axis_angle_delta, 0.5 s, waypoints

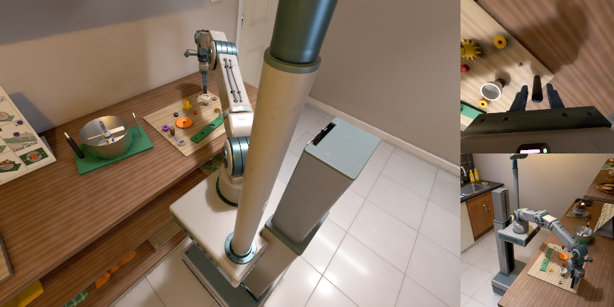R 661 -375 89, 1 0 -100, 73 -69 1, 38. Base. Camera -166 336 678, 43 -52 -74, -72 -69 6

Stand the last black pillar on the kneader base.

rotation: 0.03 -0.34 0.94 0.5; gripper: 0.0
base: 0.0 0.0 0.0
